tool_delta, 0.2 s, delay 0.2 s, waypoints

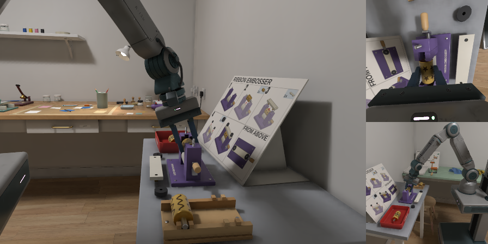R 20 192 645, 33 95 3, -94 33 -12, 33. Camera 274, 1 20 98, 100 -3 0

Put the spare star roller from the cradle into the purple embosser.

R500500499499499500515
